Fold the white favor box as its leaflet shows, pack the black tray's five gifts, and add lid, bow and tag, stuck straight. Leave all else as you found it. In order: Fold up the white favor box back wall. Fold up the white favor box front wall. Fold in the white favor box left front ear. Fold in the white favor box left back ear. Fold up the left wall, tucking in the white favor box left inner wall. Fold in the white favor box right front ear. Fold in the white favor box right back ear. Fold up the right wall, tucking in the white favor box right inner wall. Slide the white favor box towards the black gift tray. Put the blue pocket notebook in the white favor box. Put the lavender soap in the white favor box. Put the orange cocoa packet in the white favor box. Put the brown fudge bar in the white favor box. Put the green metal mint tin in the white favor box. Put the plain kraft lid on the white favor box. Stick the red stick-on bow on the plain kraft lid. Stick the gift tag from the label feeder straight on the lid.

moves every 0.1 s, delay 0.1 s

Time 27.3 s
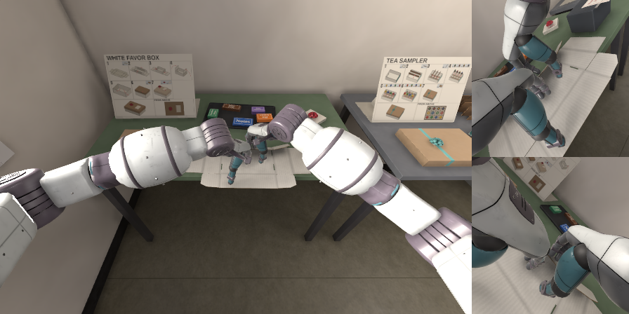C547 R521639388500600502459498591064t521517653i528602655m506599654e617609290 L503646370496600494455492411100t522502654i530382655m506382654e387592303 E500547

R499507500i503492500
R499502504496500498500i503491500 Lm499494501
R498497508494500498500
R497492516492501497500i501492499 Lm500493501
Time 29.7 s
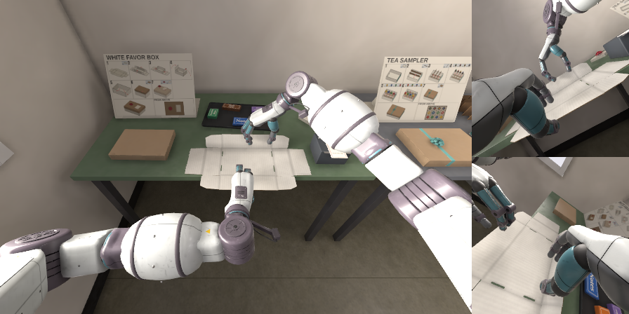C547 R525633397501600501400500504057t521519653i530597654m506597654e608596306 L508644350500580561500561420043t521474653i530410654m506410654e392620282 E500547

R500528499 L504510500501500500500
R500523500 L503509500502500500500
R500518500 L503509500502500500500
R500513500 L503509501502500500500
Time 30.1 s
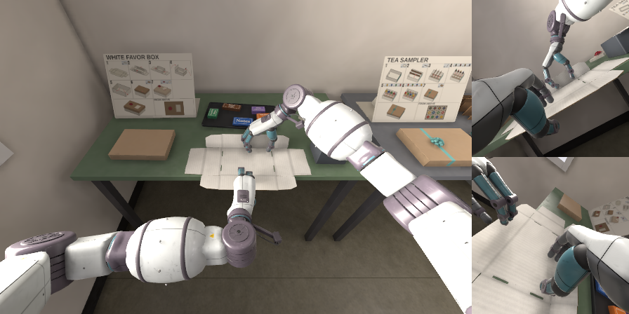C547 R525644397500600500400500504057t521519653i530597654m506597654e606599305 L509648350500578563500563422043t521474653i530410654m506410654e393622281 E500547

R500511500 L503508501
R500508500 L502506500
R501509500 L501504501501500500500
R501509500
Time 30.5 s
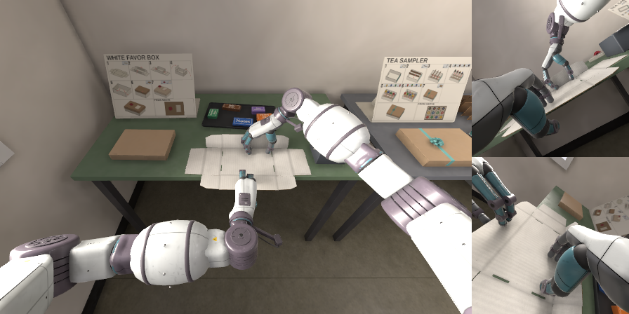C547 R525646398501600500400501504058t522519653i530596654m506597654e606601305 L510651350500577564500564423043t521474653i530410654m506410654e395624281 E500547

Ri499500501 L501502501
hold
Ri499501501
hold
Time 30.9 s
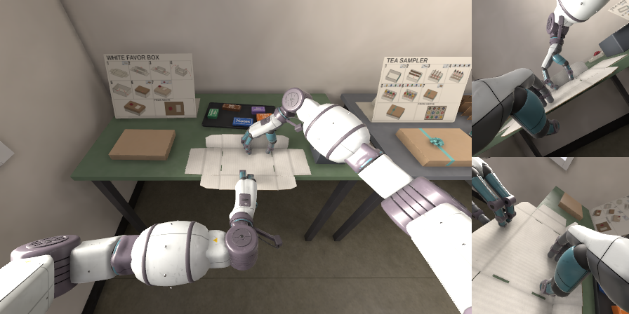C547 R525646397500600500400500504058t521519653i530596655m506597654e606601305 L510651351500576565500565424043t521474653i530410654m506410654e395624280 E500547

hold
L500501502
Rt500501500
Ri500502500 L500501502
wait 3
R500510500t499500500 L500501505
L500500510e500495506
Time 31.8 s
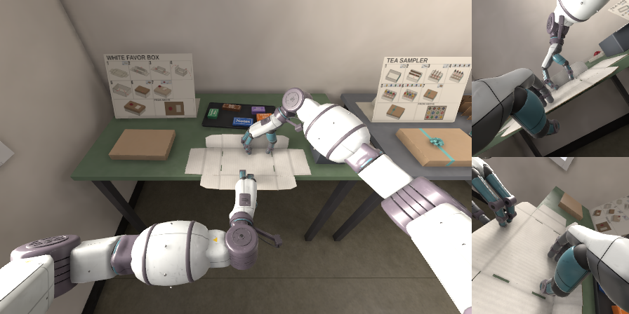C547 R525646397500600500400500504057t521519653i530597655m506597654e606601305 L510651351500576565500565424043t521474653i530410654m506410654e395624280 E500547

R500511500 L500498515
L501495519499500500500
R501512500 L500490517
Ri500502500 L500484513t500499500i500501500m500501500e499492509
